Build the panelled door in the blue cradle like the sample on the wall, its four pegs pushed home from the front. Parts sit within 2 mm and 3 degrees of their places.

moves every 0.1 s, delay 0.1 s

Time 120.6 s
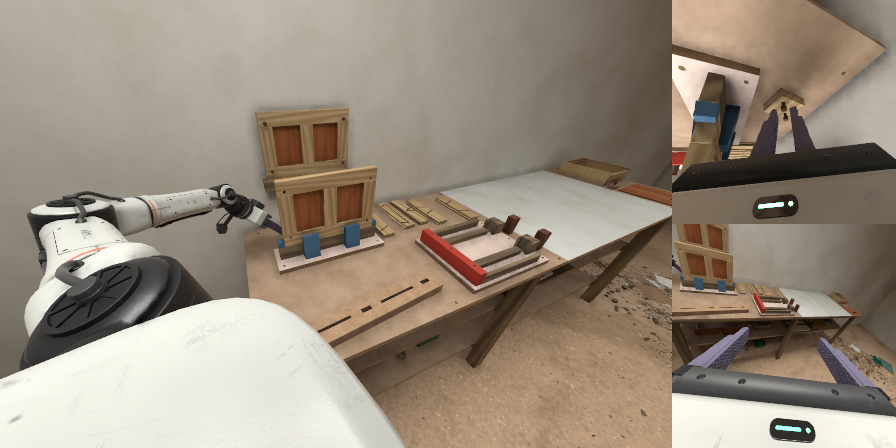C532 R607532199519538591598482487128e572576121 L445621424539577551421500562023e399549320 E557533

L502503502
L505509507500500499500
L508513510
L508514510
L506510507e507505507
L502504504
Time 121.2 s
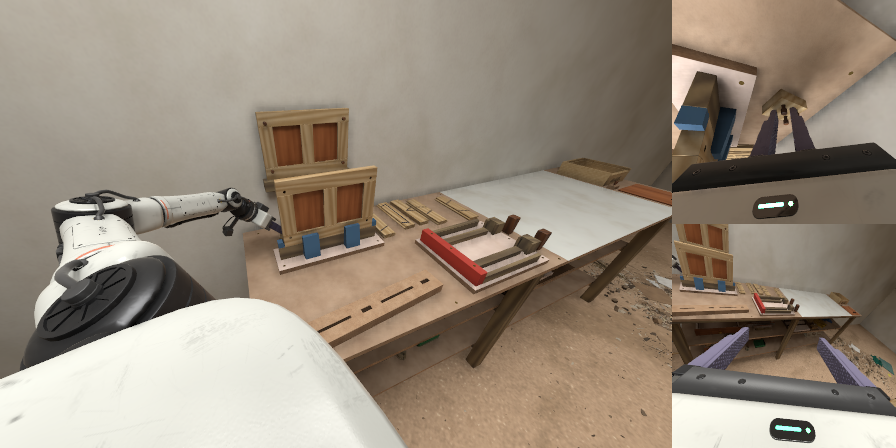C532 R607532199519538591598482487128e572576121 L448625427540576550421500562023e402550325 E557533

hold
hold
L500500500500500500477
hold
hold
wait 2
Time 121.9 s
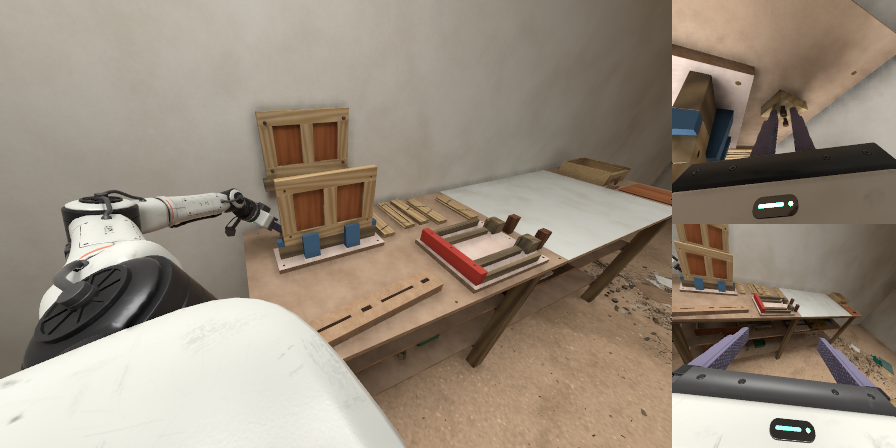C532 R607531199519538591597482487128e572576121 L449626429540576551421500562019e403550326 E557533

hold
L500495500
L500485499
L500478499
L500475500
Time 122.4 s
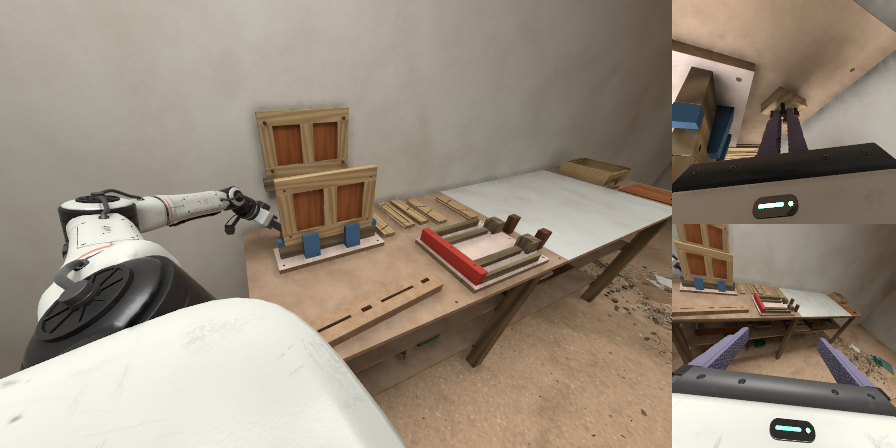C532 R607531199519538591597482487128e572576120 L449624429540576551421500562011e402550325 E557533

L497473499
L493471497
L488467492500501501500e490498487
L484463486500503503500e488498484
L485469481501507507500e488496483
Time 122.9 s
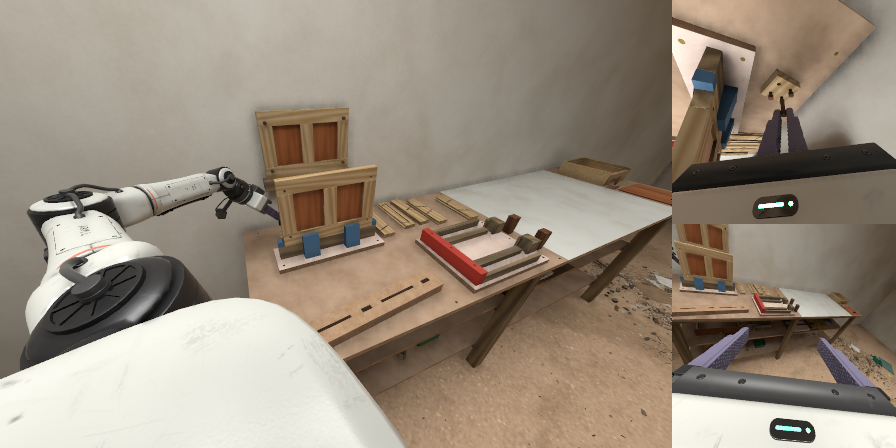C532 R607531199519538591598482487128e572576121 L446608427540577550422500562011e399547321 E557533

L492485476501510511500e490495485
L498497473502511513500
L499501473502512514500
L498501472501513514500
L499501472501513513500
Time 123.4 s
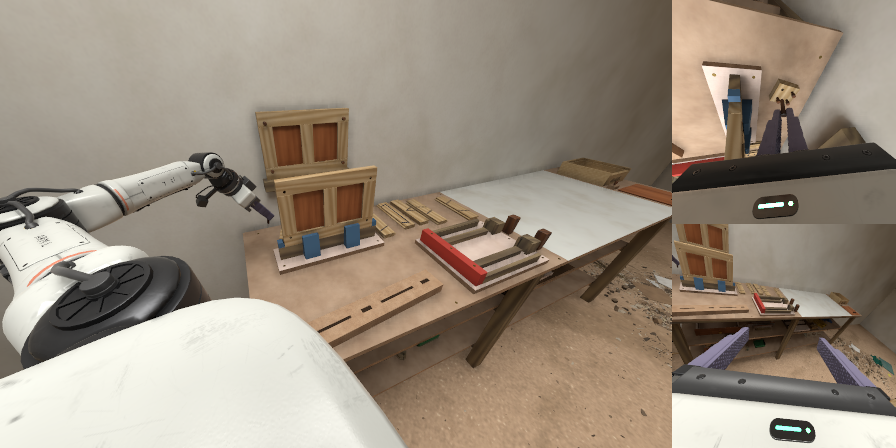C532 R607532199519538591597482487128e572576121 L441600415533582547433485573011e393544312 E557533

L499501473502512513500
L499501473502512514500
L499501474501512514500e494494487
L498501474501512513500
L499501474501512513500
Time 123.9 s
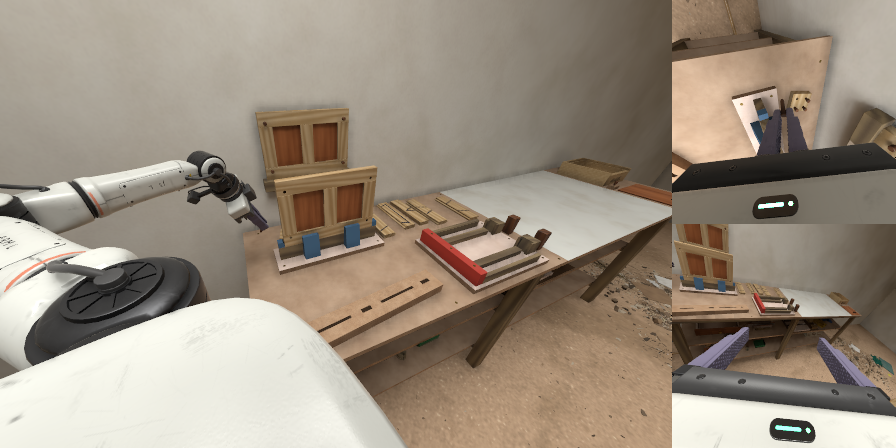C532 R607532199519538591597482487128e572576121 L440600399520588544461466586011e389540304 E557533

L501501475501512514500
L504500478502512514500
L507500481502512514500
L512500484502512513500
L517501486501512513500
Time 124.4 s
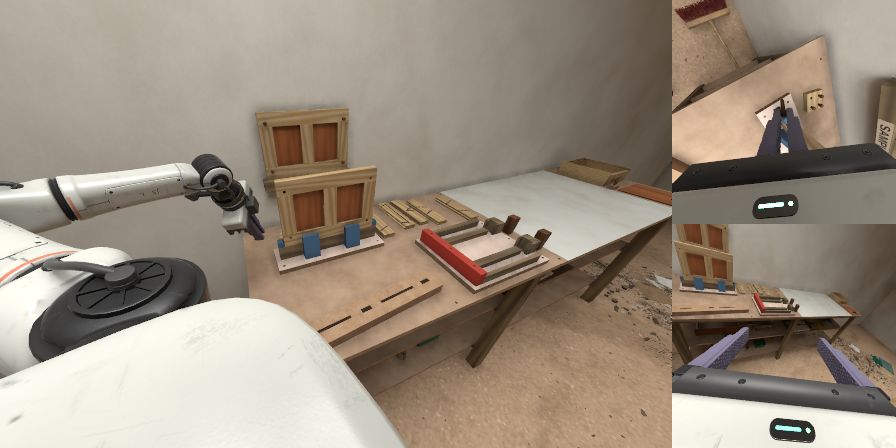C532 R607532199519538591597482487128e572576121 L441600386506589544492456589011e387534300 E557533

L521501490501512514500e508497520
L524501493501512514500
L529500497502512514500
L533500499502512514500
L537500502502512514500
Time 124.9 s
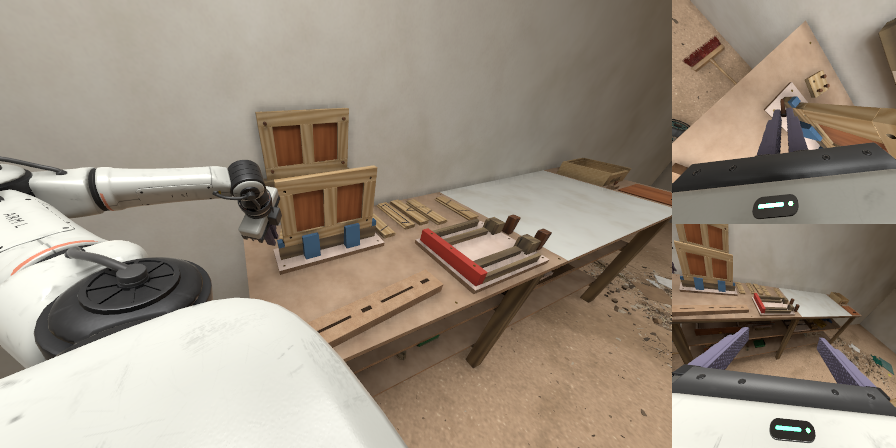C532 R607532199519538591597482487128e572576121 L452601381495588547521455587011e393532312 E557533

L541500506502512513500
L545500509502512513500
L549500512502512514500
L551500513502512514500
L551500513502512513500
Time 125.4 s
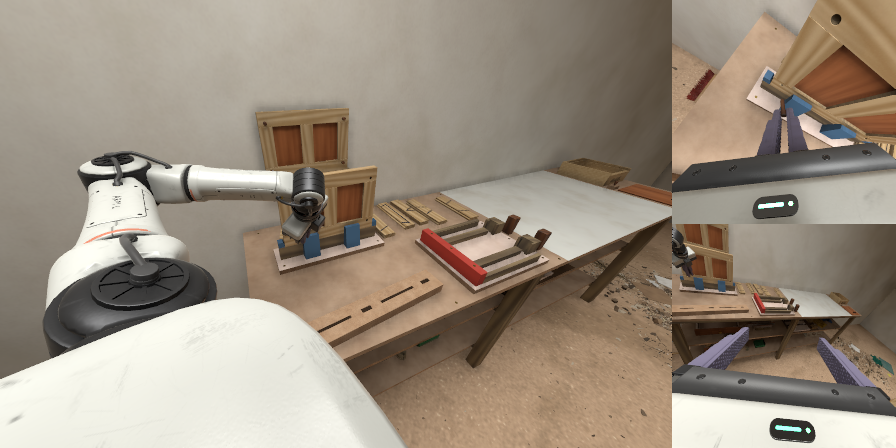C532 R607532199519538591597482487128e572576121 L477601384483583553553463576011e415538336 E557533

L551499513503512513500
L552499513503513513500
L553500513503513513500
L552500513502512513500e559509510
L552499513502512513500e557505505
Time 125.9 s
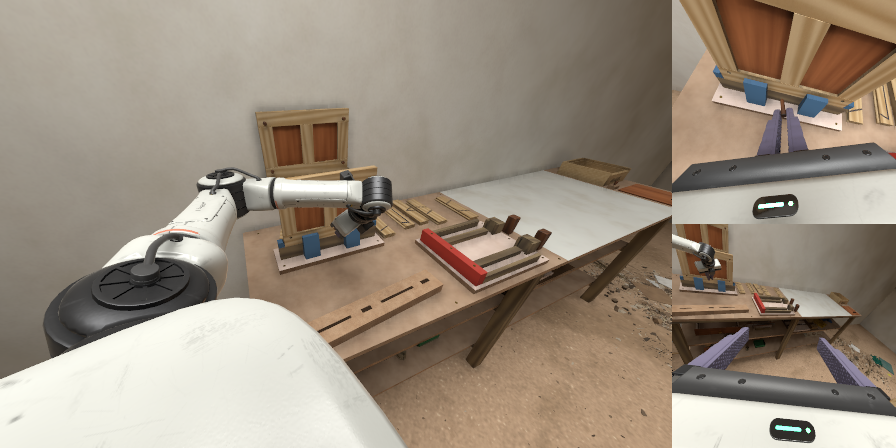C532 R607532199519538591597482487128e572576121 L505601391475575561577477560011e446550350 E557533

L552498513503513513500e555499501
L549503515502512512500e551497497
L545508521502511511500e547499494
L530518526502509508500e532506493
L508527530501506504500e509511496
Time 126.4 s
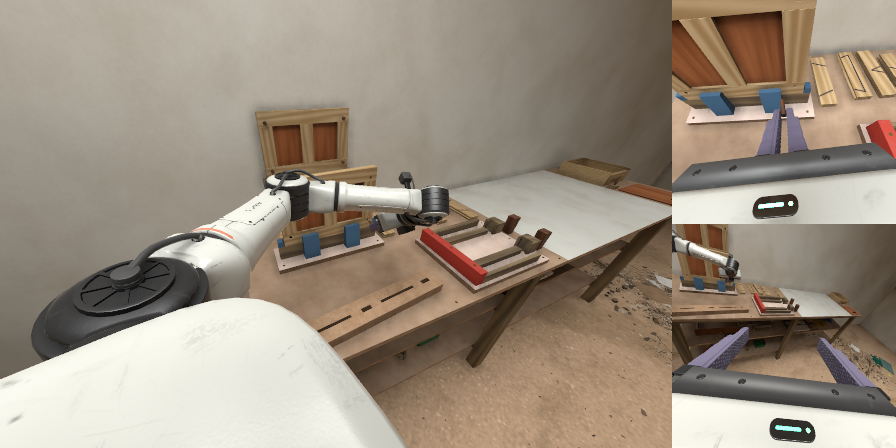C532 R607531199519538591597482487128e572575121 L532601400471566569591497542011e477550349 E557533

L493526529e497507500
L489515526
L492504518
L495500508
hold
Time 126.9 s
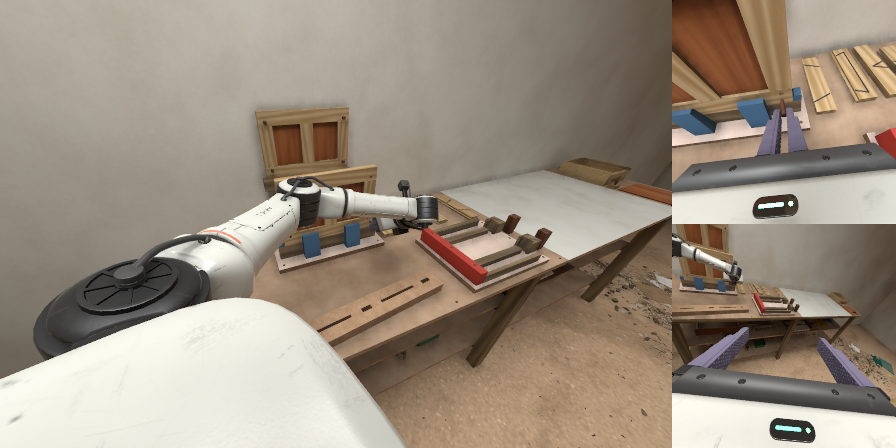C532 R607531199519538591598482487128e572575120 L532610413472565571593500537011e479552348 E557533

hold
hold
L499502504
L498503508
L498502508
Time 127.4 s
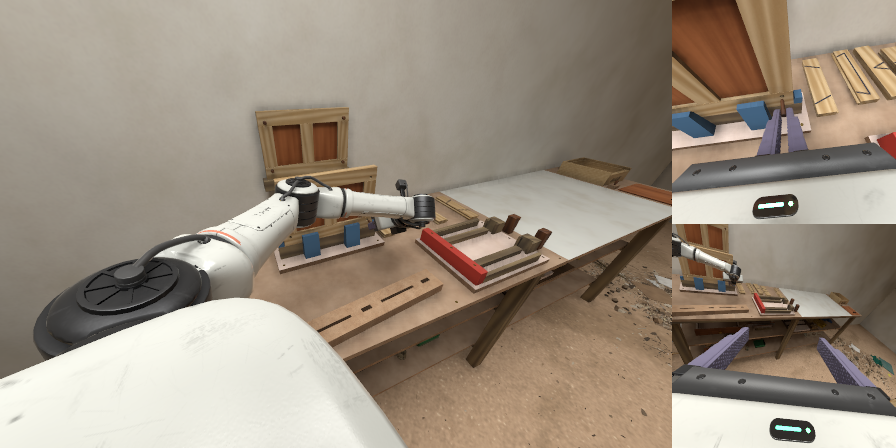C532 R607531199519538591597482487128e572575121 L531610415472565571593500537011e478553349 E557533

L498501506
L498500504
hold
hold
L497500504500499500500
L495500506500499501500
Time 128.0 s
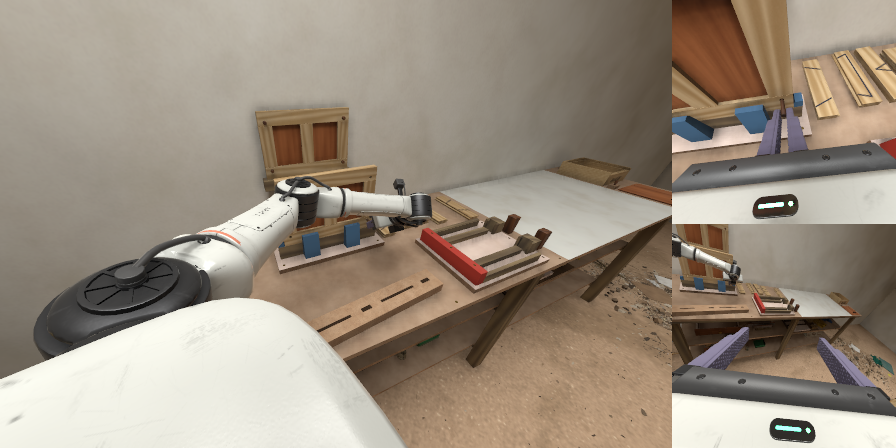C532 R607531199519538591598482487128e572575121 L530611417472565571593500537011e478553349 E557533

L493500508501499501500
L492500511
hold
hold
hold
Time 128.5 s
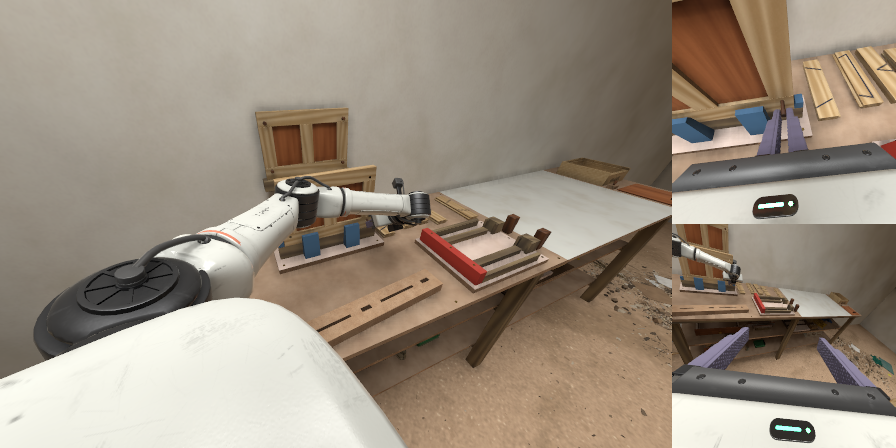C532 R607531199519537591598482487128e572576121 L529611418472565570593500537011e478553349 E557533

L496501505
L499501501500500500510
L500501500500500500508
hold
hold
hold
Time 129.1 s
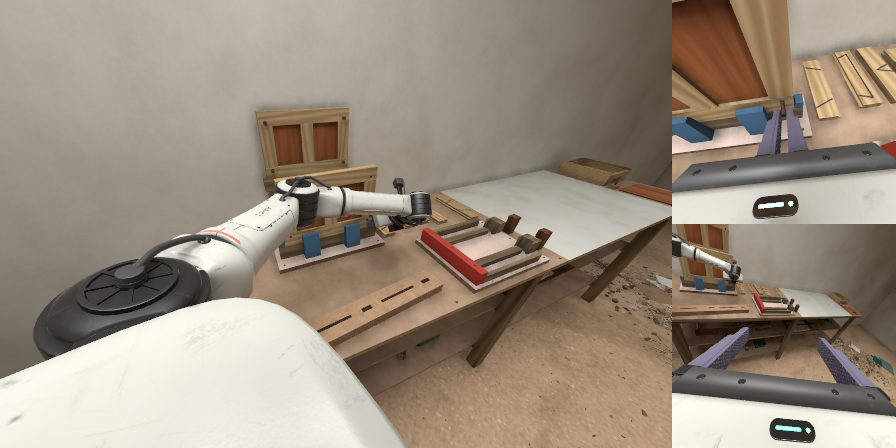C532 R607531199519538591597482487128e572575121 L530611417472565570593500537011e478553349 E557533

hold
L501500499
L503500494
L505500489
L504500490503500502500
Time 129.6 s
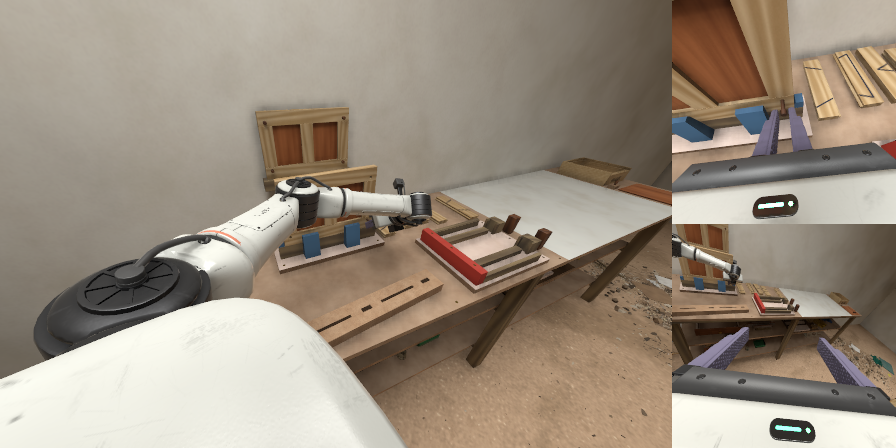C532 R607531199519538591597482487128e572575121 L530611417472565570593500537019e478553349 E557533

L503501494507500503500
L501502497510500504500
L501501499511500504500e510502497
L501500500510499504500
L500499501507499503500
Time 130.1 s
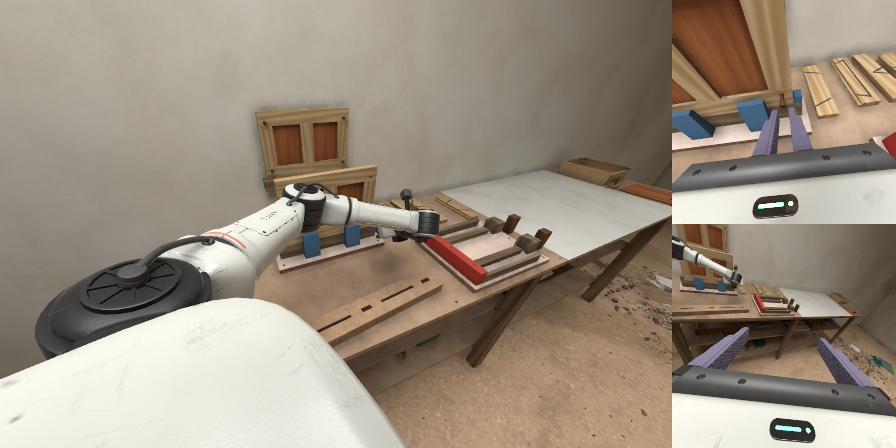C532 R607531199519538591597482487128e572575120 L531612413469554578593500537019e482555347 E557533

L500501500503500502500
hold
hold
L500500500500500500481
hold
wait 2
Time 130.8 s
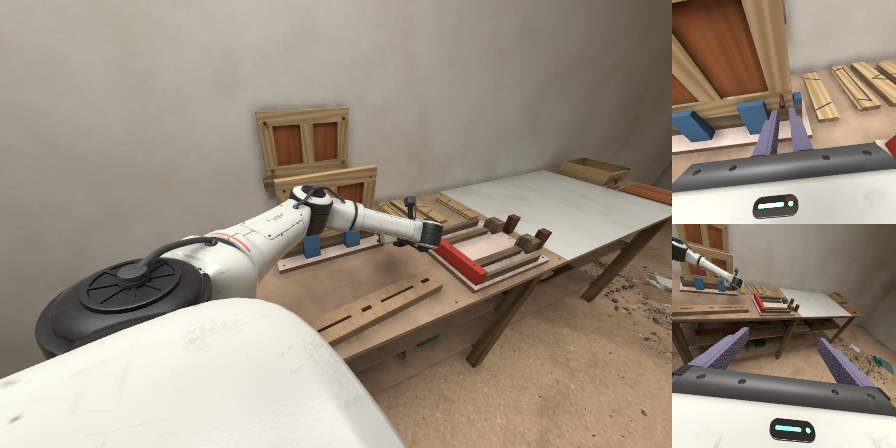C532 R607531199519538591598482487128e572576121 L532612414467547582593500538019e484556346 E557533

hold
hold
L499500500
L498500503e500495501
L496500507e500494501
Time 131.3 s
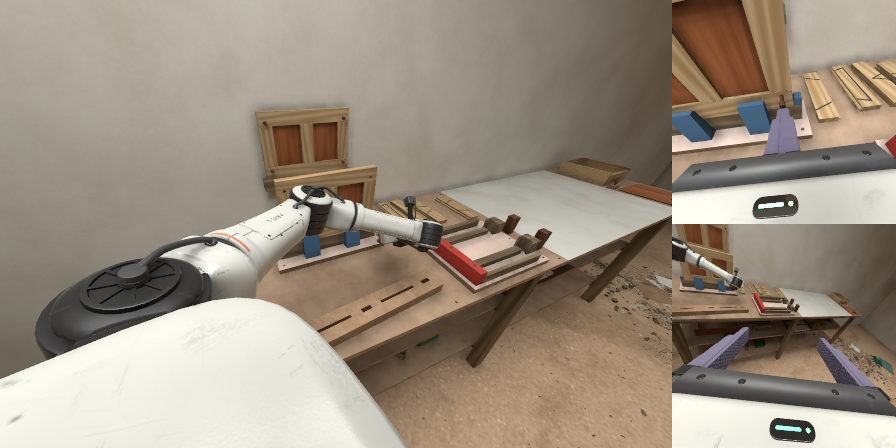C532 R607531199519538591598482487128e572576121 L531612414467547582593500538000e484556346 E557533

L494500509501499500500e500494501
L492501509e499496501
L490500513e499498502
L488500517
L487501519501498501500
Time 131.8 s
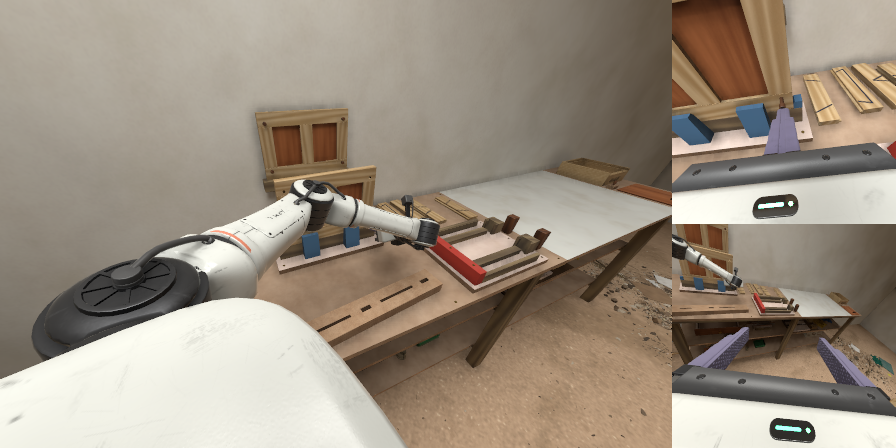C532 R607531199519537591598482487128e572576121 L530612417467547582593500537000e484553347 E557533

L487501519
L488501518
L487501518
hold
hold
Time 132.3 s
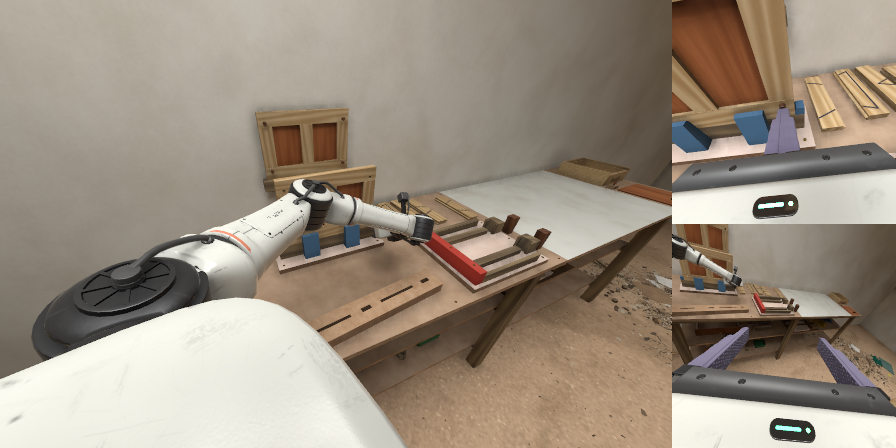C532 R607531199519537591598482487128e572576121 L529612421466547582593500538000e483553348 E557533

hold
L489503513
L489504513
hold
hold
L488499513
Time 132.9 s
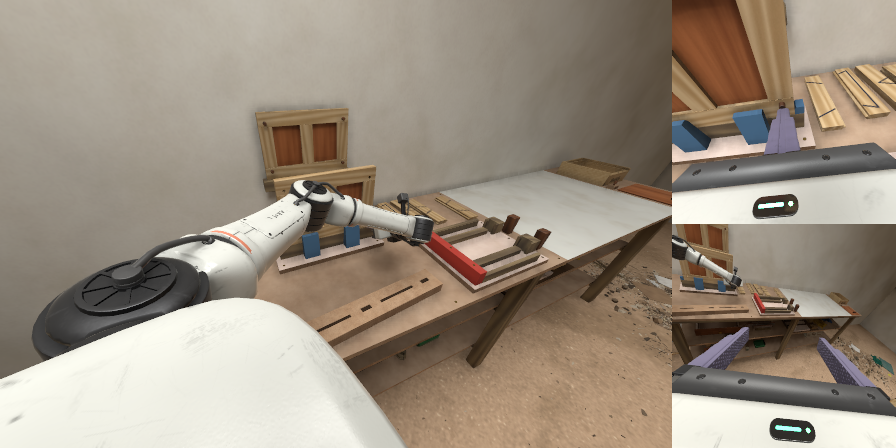C532 R607531199519537591598482487128e572576121 L529613421466547582593500538000e484553347 E557533

L488497513
L488497513
L489499512
L494501506501499500500
L500501498500500500500
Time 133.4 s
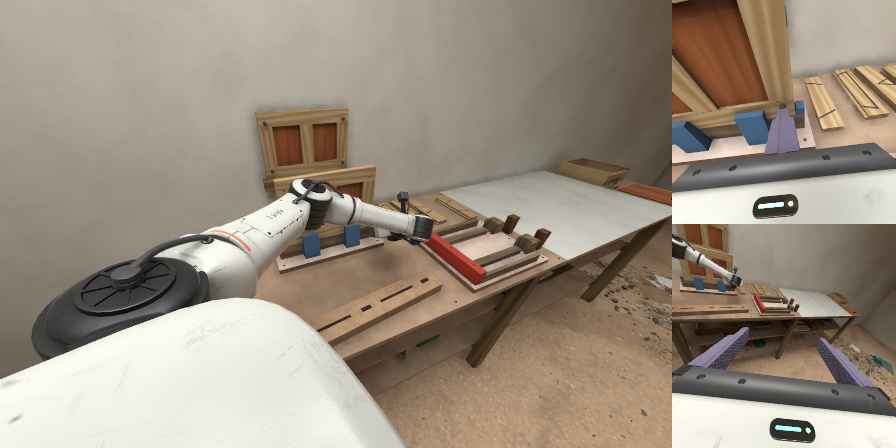C532 R607531199519537591598482487128e572576121 L528611421467547582593500538000e483553348 E557533

L506499487
L511494474500500499523
L509490466500498497500
R500500498 L502490466499496494500e499488502
L489493474497493490500e487484506
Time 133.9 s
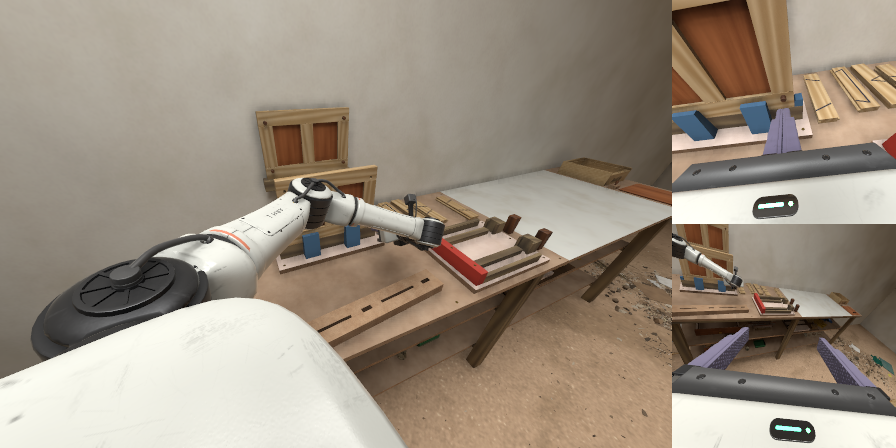C532 R607531199519538591598482487128e572576121 L532609410467548581592498539011e483552347 E557533

R500500501 L477494483496490486500
L472495488495489485500
L472494488495489484500
L473495487496489485500
L474495487496489485500
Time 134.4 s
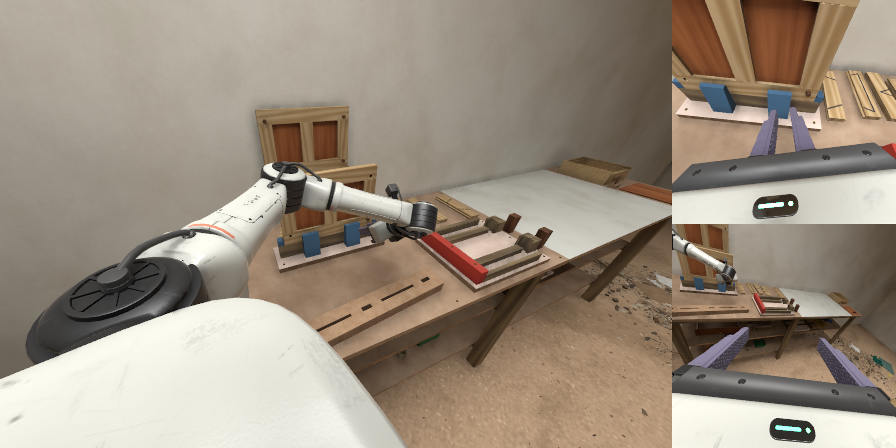C532 R607530199519538591598482487128e572574120 L521605400468562572582480554023e469545351 E557533

L474495487495489485500
L474495487495489485500
L475494487496490485500
L475494487496490485500
L475494487496489485500
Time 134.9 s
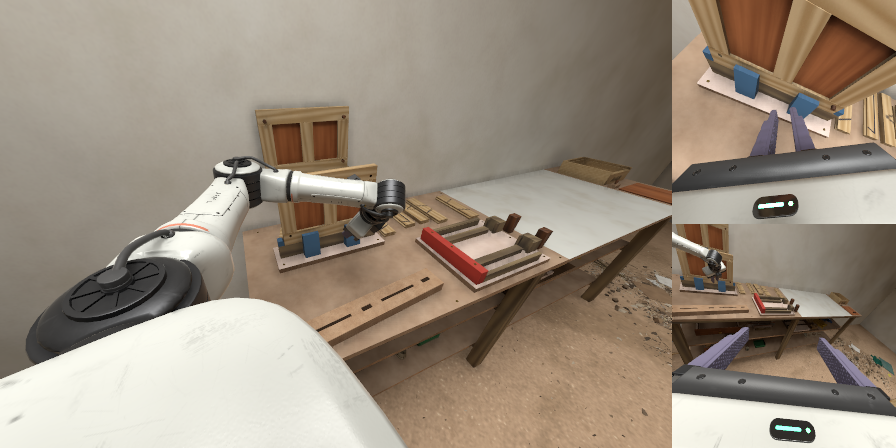C532 R607530199519538591598482487128e572574120 L507601393475576561561464570023e449543351 E557533

L475495487495489485500
L475495488495490485500
L476494488496490485500e460492483
L476493487496490485500
L476493487496490485500
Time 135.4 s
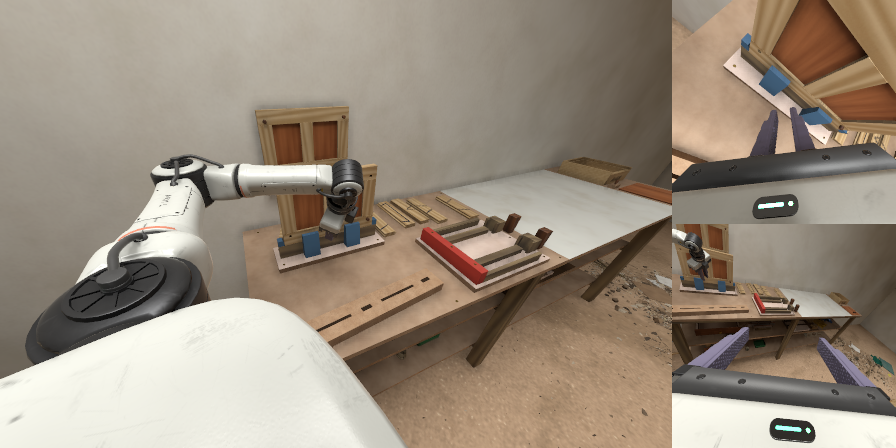C532 R607531199519537591598482487128e572575120 L493599386488585551534456583023e427541344 E557533

L476494488495489485500
L477493488495489485500
L476493488496490485500
L476493488496490485500
L476492488495490485500
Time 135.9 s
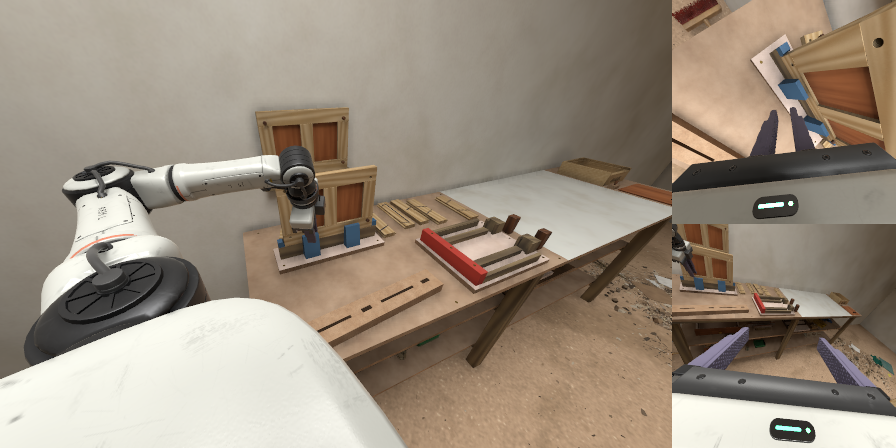C532 R607531199519538591598482487128e572576121 L482596380503590543507457590023e405540329 E557533

L477492488495490485500
L476493489496490485500
L475492491496490485500
L473492496496490485500e483517460
L470492504496490485500e488518465
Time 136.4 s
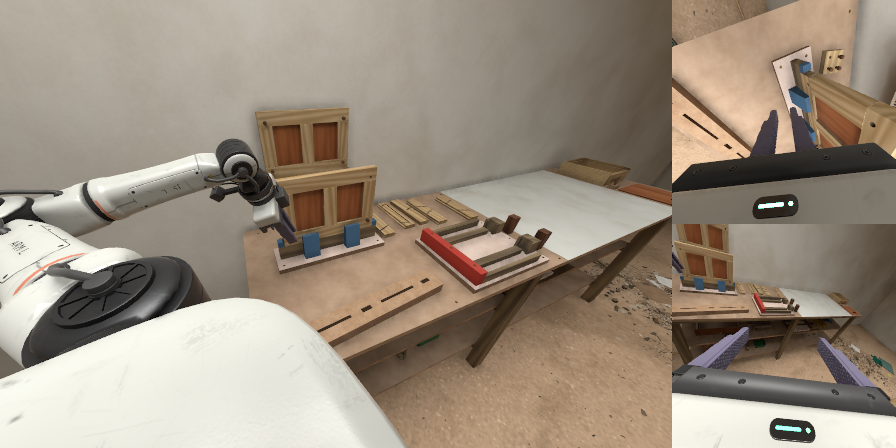C532 R607531199519538591598482487128e572576121 L467591373523590538475468591023e390544306 E557533

L466492514496490485500e492515472
L463492523496490485500e496511482
L462492531496491487500e500510496
L463494537497492489500e504507510
L467496542497493490500e506504518
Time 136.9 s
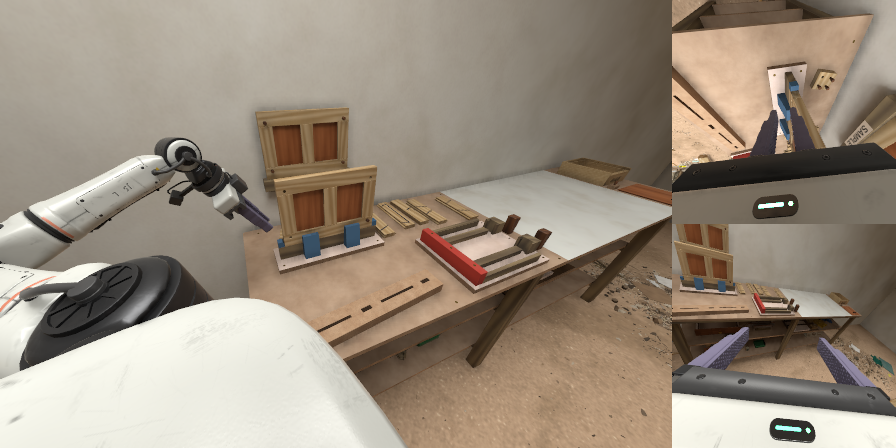C532 R607531199519537591598482487128e572576121 L448586383541583537452485586023e386552294 E557533

L470500544498494491500e508502523
L478510545498494492500e511502528
L489521545498494494500e514503531
L504530540499496496500e515504530
L516538534e515506525
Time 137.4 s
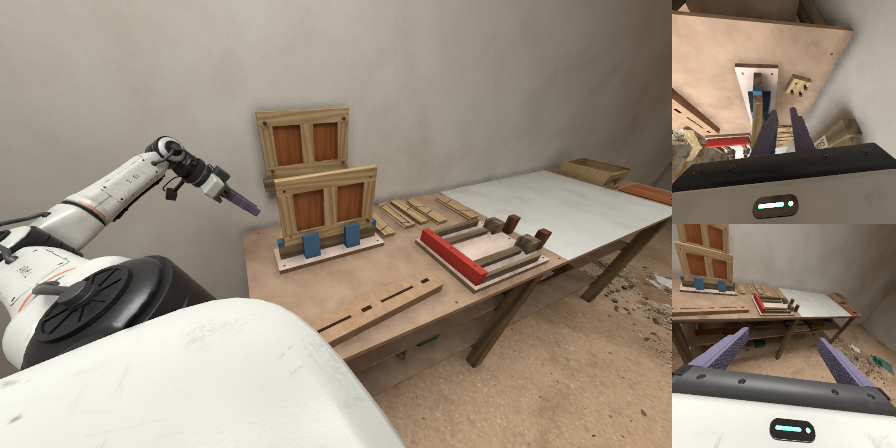C532 R607531199519537591598482487128e572576121 L435588404551578538442498582023e392554308 E557533

L524541528501498500500
R500500500 L528542523
L527540520
L525537518
L520530514e515503518
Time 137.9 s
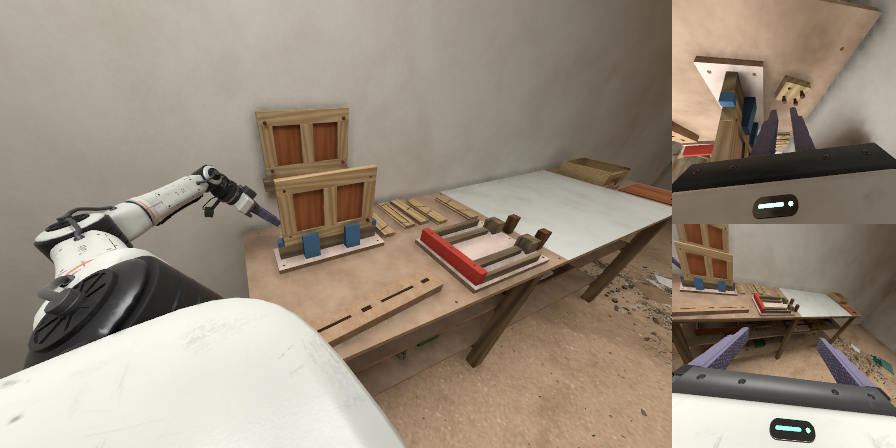C532 R607531199519538591598482487128e572576121 L446611421552576539439500580023e400556320 E557533

L515521510
L508511505
hold
hold
hold
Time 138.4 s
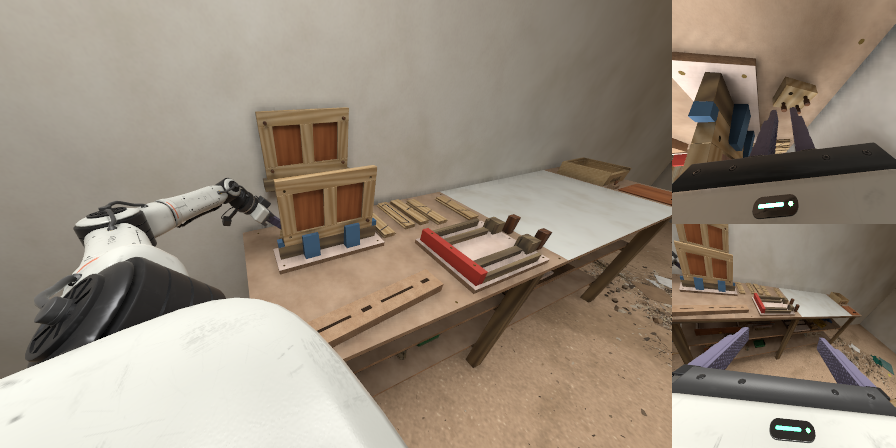C532 R607531199519538591598482487128e572576121 L453621426551576539439500579023e405556326 E557533

L505506504
L510512507500501500500
L511514508
L508512507
L505507505
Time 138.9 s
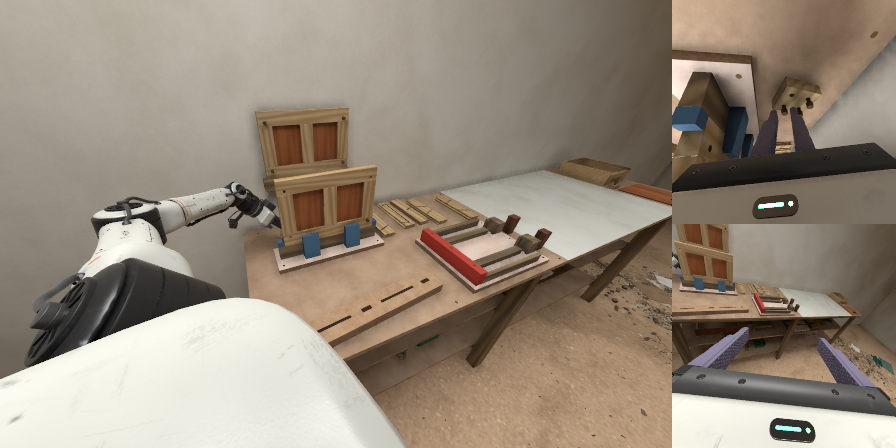C532 R607531199519538591598482487128e572576121 L457625428552576539440500580023e408556330 E557533

hold
hold
L499500499500500501477
hold
hold
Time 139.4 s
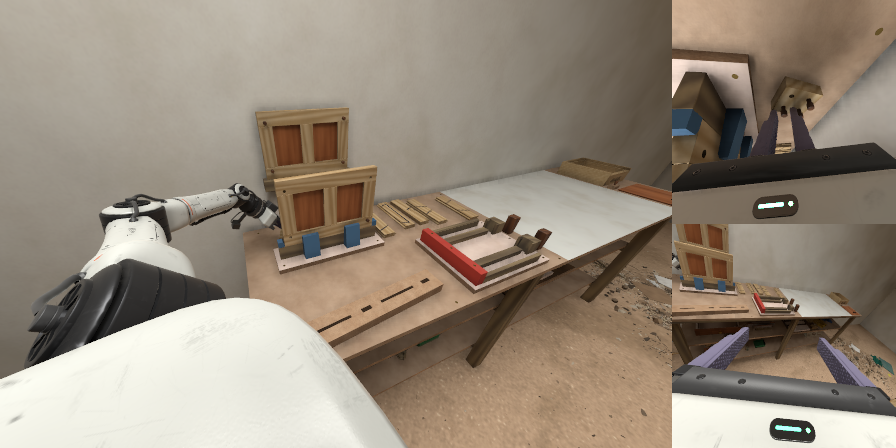C532 R607531199519538591597482487128e572576121 L457626429551577539440500580023e410555331 E557533

hold
hold
hold
L500498500
L500490500
L500481500
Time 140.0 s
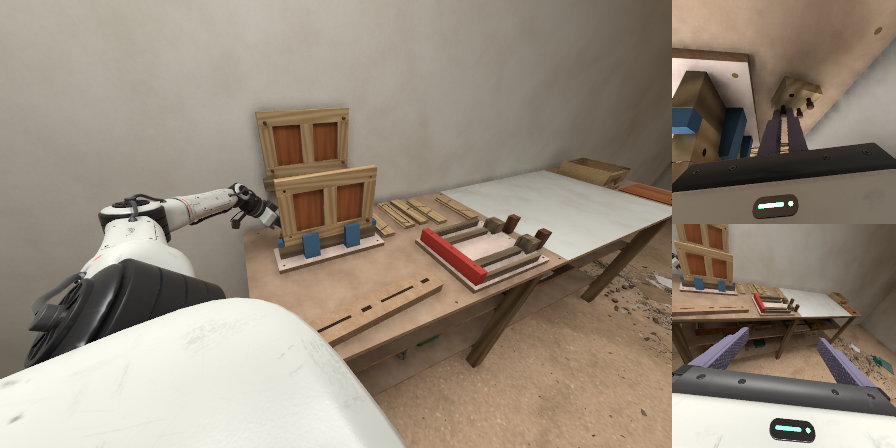C532 R607531199519538591597482487128e572576121 L457626429551577539440499580011e410555331 E557533

L500475500
L499474500e496499497
L494473497e494502495
L486471494e491502491
L478467488500501501500e488502488
